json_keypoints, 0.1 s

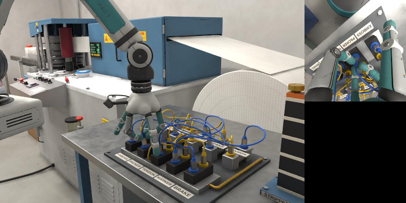R 317 -351 880, 1 0 -100, 95 -31 1, 10, tips 0 -13 131, 100 -32 140, 9 11 131, -8 10 131, -89 -29 146. Base. Camera -289 -756 1189, 82 50 -26, 51 -86 -3
{"arm": {"points": [315.1, -351.8, 999.5, 302.3, -346.8, 879.3, 331.1, -356.1, 879.7], "thumb": [0.0, -12.7, 131.1], "index": [99.6, -32.4, 140.2], "middle": [8.8, 10.8, 130.7], "ring": [-8.2, 9.7, 130.8], "little": [-88.7, -29.3, 145.5]}, "base": [0.0, 0.0, 0.000]}

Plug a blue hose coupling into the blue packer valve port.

{"arm": {"points": [321.7, -357.3, 995.2, 307.3, -349.2, 875.9, 326.5, -355.4, 874.9], "thumb": [0.0, -6.2, 126.1], "index": [99.9, -32.3, 140.0], "middle": [4.9, 6.0, 126.4], "ring": [-3.6, 4.2, 126.1], "little": [-88.6, -29.4, 145.6]}, "base": [0.0, 0.0, 0.001]}
